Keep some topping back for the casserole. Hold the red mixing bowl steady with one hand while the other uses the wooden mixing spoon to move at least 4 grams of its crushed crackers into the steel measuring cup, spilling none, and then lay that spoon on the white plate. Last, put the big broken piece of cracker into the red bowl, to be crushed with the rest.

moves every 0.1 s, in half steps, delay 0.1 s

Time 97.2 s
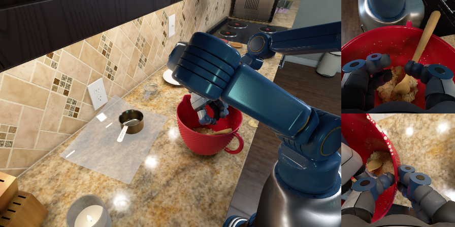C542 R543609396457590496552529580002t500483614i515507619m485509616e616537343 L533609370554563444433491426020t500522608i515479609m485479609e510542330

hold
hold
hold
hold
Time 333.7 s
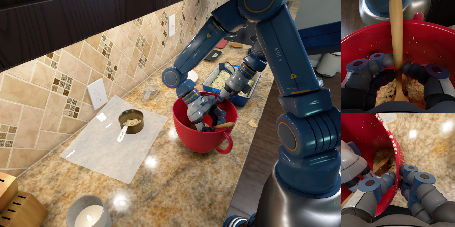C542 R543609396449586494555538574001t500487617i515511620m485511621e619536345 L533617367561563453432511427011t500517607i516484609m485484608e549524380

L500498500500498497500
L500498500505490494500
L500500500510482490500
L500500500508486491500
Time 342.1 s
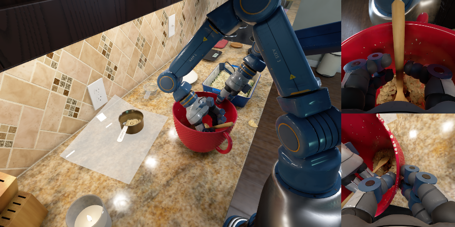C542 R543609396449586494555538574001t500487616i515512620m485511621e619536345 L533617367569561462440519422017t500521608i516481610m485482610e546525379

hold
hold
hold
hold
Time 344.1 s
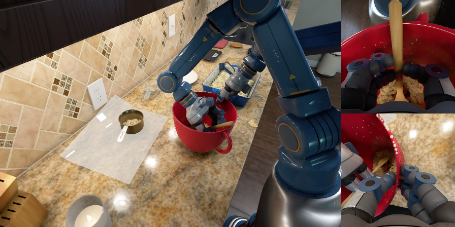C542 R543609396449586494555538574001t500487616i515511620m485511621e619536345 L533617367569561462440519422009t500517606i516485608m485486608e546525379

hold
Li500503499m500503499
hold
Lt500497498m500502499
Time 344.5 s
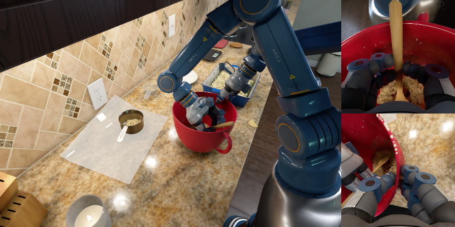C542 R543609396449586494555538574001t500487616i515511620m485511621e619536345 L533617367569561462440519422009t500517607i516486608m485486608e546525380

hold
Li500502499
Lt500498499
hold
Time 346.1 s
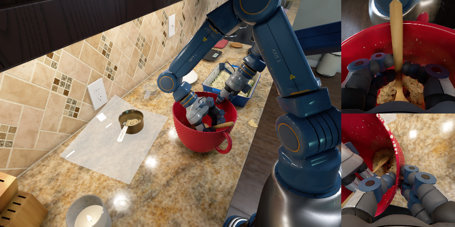C542 R543609396449586494555538574001t500487616i515511620m485511621e619536345 L533617367569561462440519422009t500517607i516486609m485486609e546525380

L500498500
Li500507495m500507496
hold
Lt500492494
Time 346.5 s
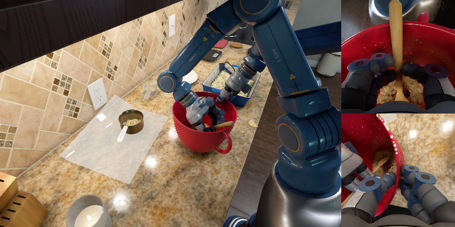C542 R543609396449586494555538574001t500487616i515511620m485511621e619536345 L533616367569561462440519422007t500516607i516486608m485486608e546525379

hold
Ri501496498m499497498
hold
hold
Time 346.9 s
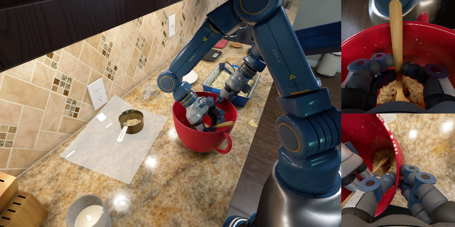C542 R543609396449586494555538574001t500487616i515511620m485511620e619536345 L533616367569561462440519422007t500516607i516486608m485486608e546525379

hold
hold
hold
hold
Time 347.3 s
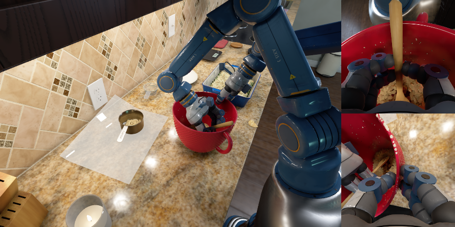C542 R543609396449586494555538574001t500487616i515511620m484511620e619536345 L533616367569561462440519422007t500516607i516486608m485486608e546525379

hold
hold
hold
hold
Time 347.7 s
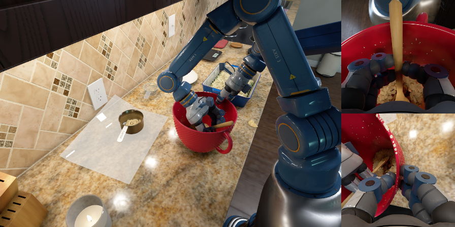C542 R543609396449586494555538574001t500487616i515511620m484511620e619536345 L533616367569561462440519422007t500516607i516486608m485486608e546525379

Ri500497499m500497499
hold
hold
Li500506497
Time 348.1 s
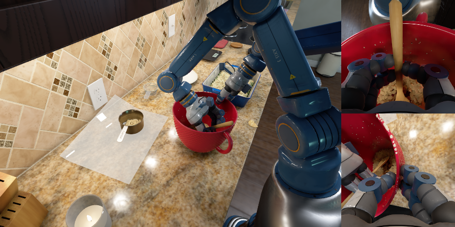C542 R543609396449586494555538574001t500487616i515511620m485511620e619535345 L533616367569561462440519422007t500516607i516486608m485486608e546525379

hold
hold
hold
hold
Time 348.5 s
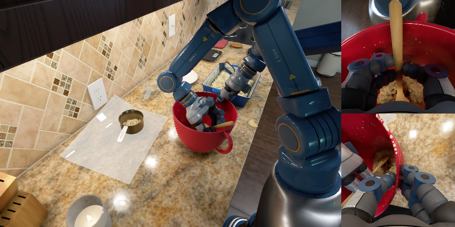C542 R543609396449586494555538574001t500487616i515511620m485511620e619536345 L533616367569561462440519422007t500516607i516486608m485486608e546525379

hold
hold
hold
hold
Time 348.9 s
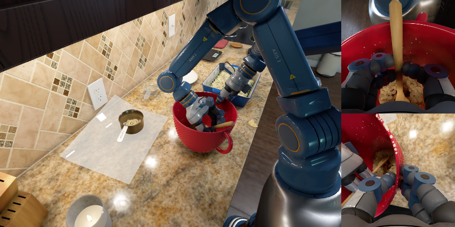C542 R543609396449586494555538574001t500487616i515511620m485511620e619536345 L533616367569561462440519422007t500516607i516486608m485487608e546525379

hold
hold
hold
hold
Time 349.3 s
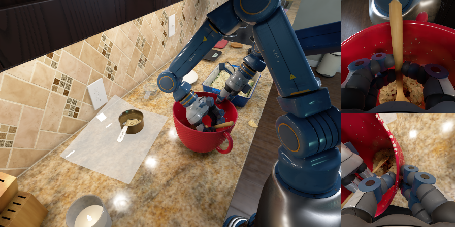C542 R543609396449586494555538574001t500487616i515511620m485511620e619536345 L533616367569561462440519422007t500516607i516486608m485487608e546525379

L505486496494504499500
L507472492490506500500
L511468491484508502500
L511472491479510506500
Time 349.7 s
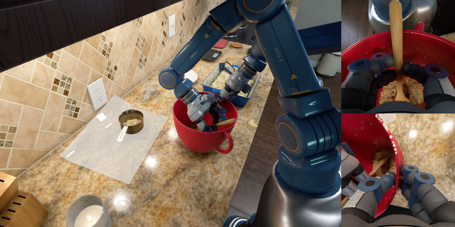C542 R543609396449586494555538574001t500487616i515511620m485511621e619536345 L534613366568559457438515423007t500516607i516486608m485487608e547524378

L511476491477510510500
L512478493479510509500
L511482494484508505500
L505488496490504503500
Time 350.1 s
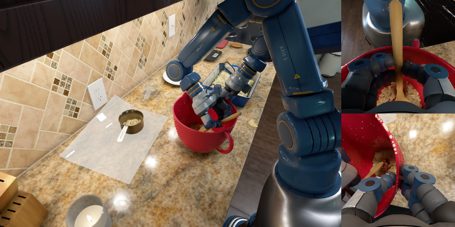C542 R543609396449586494555538574001t500487616i515511620m485511621e619536345 L536608364560555443432499427007t500516607i516486608m485487608e551520375

L502494499494502502500e508500504
Ri499497498m501497498 Le506502505
hold
hold
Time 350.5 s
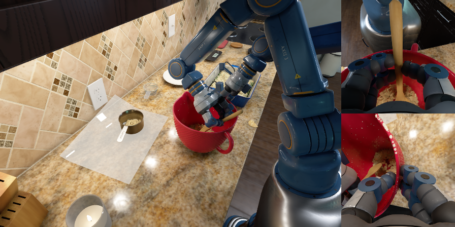C542 R543609396449586494555538574001t500487616i515511620m485511620e619536345 L537606364559554440431495428007t500516607i516486608m485487608e552520376

L502506503498488497500
L506514508495476494500
L507522509494472495500
L508524507496474498500
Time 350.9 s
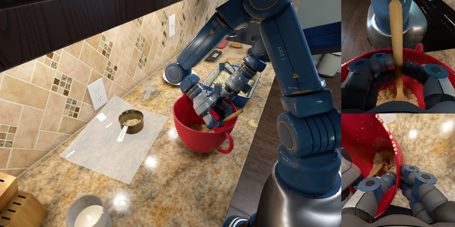C542 R543609396449586494555538574001t500487616i515511620m485512620e619536345 L538609365567551445439495421007t500516607i516486608m485487608e551523379

L510520503499484498500
L506516498500494500500
L492514496505498509500
L479512496508500517500
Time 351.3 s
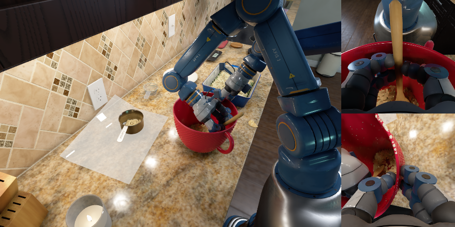C542 R543609396449586494555538574001t500488616i515511620m485512620e619536345 L539613365572550452448494415007t500516607i516486608m485487608e549527384

L476512501509500518500t500491493
L477514510510500520500
L482516519510500520500
L486514521509500518500
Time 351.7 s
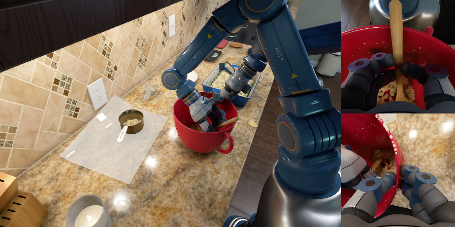C542 R543609396449586494555538574001t500488616i515511620m485512620e619536345 L534616367564563456449493414007t500516607i516486608m485486609e549524380

L488504517508502517500
L489494509506504518500
L493486501507504522500e516464452
L498480497507504525500e512456430
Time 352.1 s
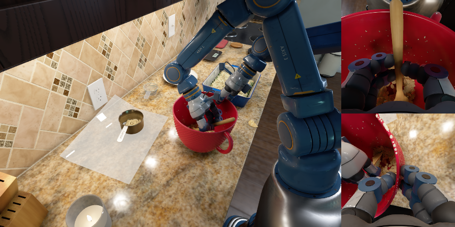C542 R543609396449586494555538574001t500488616i515511620m485512620e619536345 L531616370554574459448490415007t500516607i516487608m485486609e551521376

L498478497504504525500e497458406
L498480497504504525500e476468384
L500482497506504524500e458482365
L502480496508502524500e456494369
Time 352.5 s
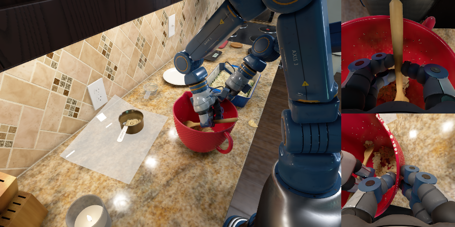C542 R543609396449586494555538574001t500488616i515512620m485512620e619536345 L531612369538584461448484416007t500516607i516486608m485486609e550512356

L502480496510500523500e471502388
L505480496512500521500e488504410
L516482495509500518500e498506423
L527482492507500515500
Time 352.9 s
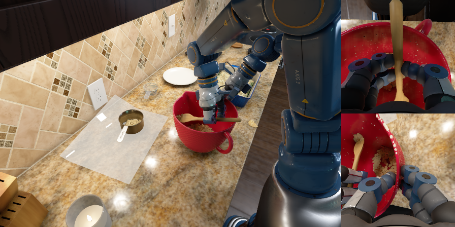C542 R543609396449586494555538574001t500488616i515512620m485512620e619536345 L532608368523592468451482415007t500516607i516486608m485486609e544511331

Ri500496498m500497499 L527486492506500511500
L519488492503500508500
L510494497
hold
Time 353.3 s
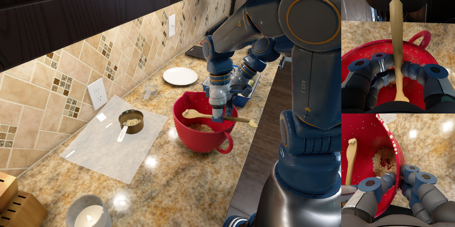C542 R543609396449586494555538574001t500488616i515512620m485512620e619536345 L537605367515595471452482414007t500516607i516486608m485486609e545512319

L500500500500500500500
hold
hold
L500498500501500502500
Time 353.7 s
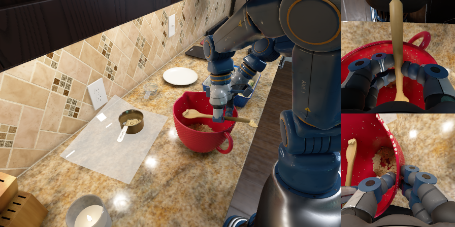C542 R543609396449586494555538574001t500488616i515512620m485512620e619536345 L537605366515595471452482414007t500516607i516486608m485486609e545512319

L501496502502502506500
L502494499504504512500
L503490498507504515500
L505488496508506519500
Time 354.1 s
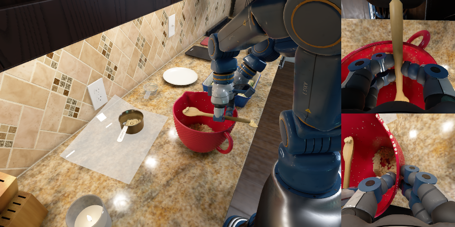C542 R543609396449586494555538574001t500488616i515512620m485512620e619536345 L537604366509596473452481415007t500516607i516486608m485486609e546513316

L505486496508508519500
L503486498508506519500
L502486499509506521500
L496488498508508519500
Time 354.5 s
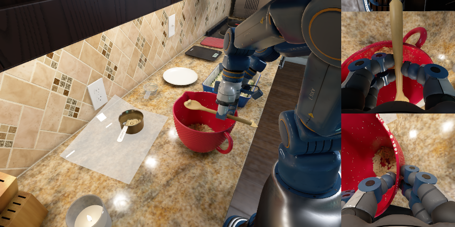C542 R543609396449586494555538574001t500488616i515512620m485512620e619536345 L538601366493598479451478416007t500516607i516486608m485486609e548514309

L473490498504512515500
L449494499501514507500
L436496502500514503500
L433498502498516501500
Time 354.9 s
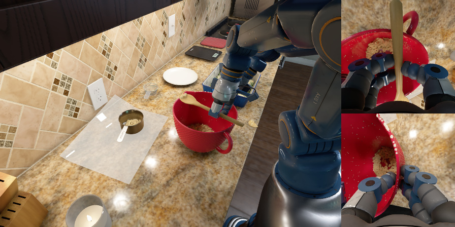C542 R543609396449586494555538574001t500488616i515512620m485512620e619536345 L530599366482597483445476420007t500516607i516486608m485486609e550515305

L433498502498516501500
L433496502498514501500
L433496502498514501500
L433498502498514501500
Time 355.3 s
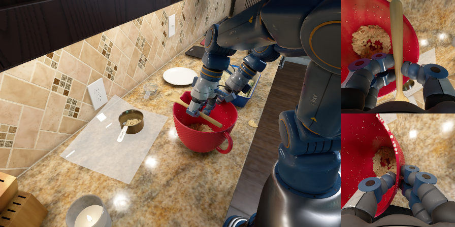C542 R543609396449586494555538574001t500488616i515512620m485512620e619536345 L515599366480597484436475427007t500516607i516486608m485486609e547515307

L433498502498516501500
L433496502497516502500
L436496502497514502500
L434498500498514501500e477508513
